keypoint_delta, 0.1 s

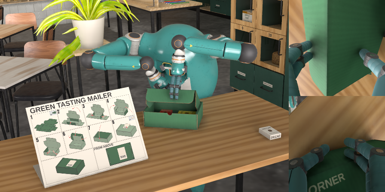R 89 766 2021, 46 89 7, 85 -42 -31, 26, tips 0 -22 145, 12 21 147, -12 21 147. L 112 672 1876, -9 99 -8, 25 10 96, 87, tips 0 51 146, 12 -52 146, -12 -54 147. Base. Camera 1608, -2 34 94, 100 5 0

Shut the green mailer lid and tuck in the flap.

R500500499504498499496502502t500500500i500500500m500500500 L500519501502494503509510530t500501500i500502501m500506500 B500500500
